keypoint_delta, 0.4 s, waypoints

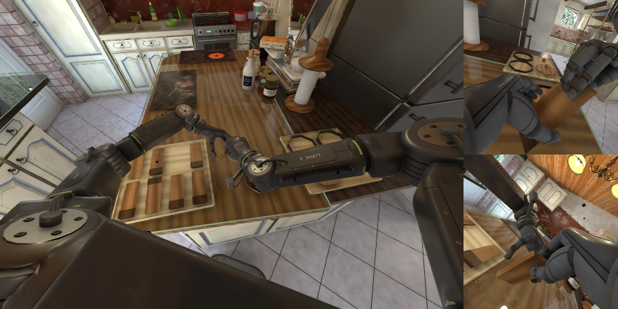R -11 430 350, -25 84 48, -37 -54 76, 3, tips 11 28 105, 20 42 106, 5 45 105, -8 34 48, -18 35 43. L -29 470 384, 36 55 -75, -90 0 -43, 68, tips 12 1 104, 17 -79 106, 3 -79 105, -10 -80 102, -23 -81 89. Base. Head 18 52. Camera 611, 0 79 61, 100 0 0

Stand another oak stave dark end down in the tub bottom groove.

R529489519514507488523515485t504514495i499497498m500496498r499501499l500500500 L454460488497539532488536531t500500500i500500500m500500500r500500500l500500500 B500500500 E500500
